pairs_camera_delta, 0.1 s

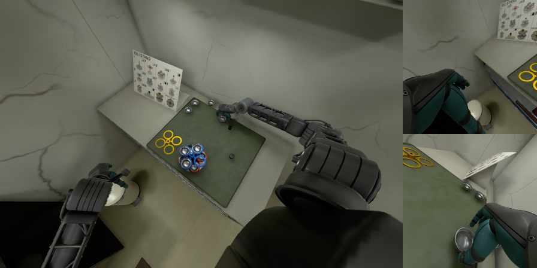R 148 -116 940, -1 45 89, -80 -54 26, 43, tips 15 7 124, 15 86 125, 6 43 74, -10 40 66. L -346 172 548, 0 45 89, 76 57 -29, 96, tips 15 12 123, 21 -106 124, 4 -106 125, -13 -107 122. Base. Camera 1673, 0 -45 -89

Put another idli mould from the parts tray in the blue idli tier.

R: position x=+0 y=+4 z=+9 rotation rx=+0.3 ry=-0.1 rz=+0.0 grip=-7 thumb thumb_x=+0 thumb_y=+5 thumb_z=+0 index index_x=-1 index_y=-5 index_z=+0 middle middle_x=+0 middle_y=+0 middle_z=+0 ring ring_x=+0 ring_y=+0 ring_z=+0 | L: position x=+0 y=+0 z=+0 | base forward=+0 left=+0 turn_left=+0.0
